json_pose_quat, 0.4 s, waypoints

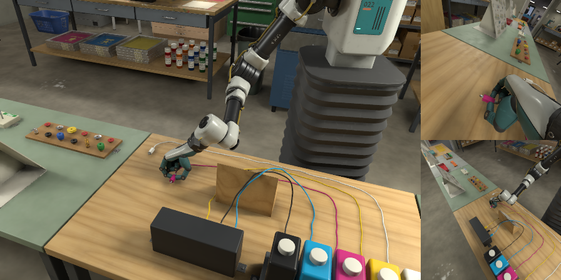R 334 -574 7, 29 -6 -95, -21 -98 0, 1, tips 18 35 105, 18 58 107, 7 45 63, -10 41 57, -22 41 52. Base. Camera 1098 -396 703, -82 -7 -56, -10 99 3
{"arm": {"position": [0.334, -0.574, 0.007], "rotation": [0.014, 0.983, -0.102, 0.150], "gripper": 0.001, "thumb": [0.018, 0.035, 0.105], "index": [0.018, 0.058, 0.107], "middle": [0.007, 0.045, 0.063], "ring": [-0.010, 0.041, 0.057], "little": [-0.022, 0.041, 0.052]}, "base": [0.000, 0.000, 0.000]}

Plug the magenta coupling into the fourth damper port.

{"arm": {"position": [0.396, -0.542, 0.046], "rotation": [-0.043, 0.979, -0.130, 0.152], "gripper": 0.000, "thumb": [0.019, 0.044, 0.100], "index": [0.020, 0.049, 0.102], "middle": [0.007, 0.045, 0.061], "ring": [-0.010, 0.043, 0.055], "little": [-0.022, 0.042, 0.050]}, "base": [0.000, 0.000, 0.001]}
